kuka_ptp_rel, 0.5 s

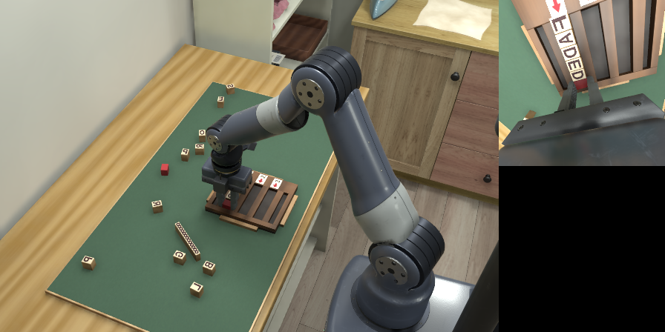R joints 20 41 91 0 48 74, 482 -153 48, 0 0 -100, -100 7 0, 23. Torso joints 528. Base. Camera 141 713 1079, 22 -68 -70, -95 -32 1

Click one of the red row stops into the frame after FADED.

PTP_REL {A1 0.21, A2 0.47, A3 0.13, A4 0.45, A5 -0.66, A6 -0.50}
GRIP(37.7)
